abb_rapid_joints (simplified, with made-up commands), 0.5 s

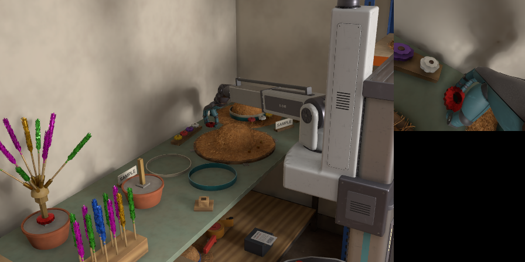R joints 30 80 271 13 -44 -21, 803 -382 775, 0 0 -100, 97 -26 0, 52, tips 15 8 122, 24 77 123, 6 75 123, -9 31 78, -18 32 70. Torso joints 607. Base. Camera -449 1475 1696, 54 -74 -40, -82 -57 -5
MoveAbsJ [29.8,79.8,271.5,13.0,-44.3,-21.4], v10, fine, tool0;
g_MoveTo 52.5;
Set_thumb [15.2,8.4,121.6];
Set_index [23.9,76.7,122.8];
Set_middle [6.2,75.0,123.1];
Set_ring [-8.8,31.5,78.2];
Set_little [-18.2,32.3,70.1];
Set_torso [606.9];
Set_base [0.0,0.0,0.0];

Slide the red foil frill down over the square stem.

MoveAbsJ [29.8,81.0,266.2,12.8,-45.3,-21.1], v50, fine, tool0;
g_MoveTo 34.8;
Set_thumb [15.2,19.3,121.4];
Set_index [23.2,70.4,123.0];
Set_middle [6.1,69.4,122.0];
Set_ring [-8.8,30.1,73.1];
Set_little [-16.0,31.1,64.8];
Set_base [0.0,-0.1,0.0];
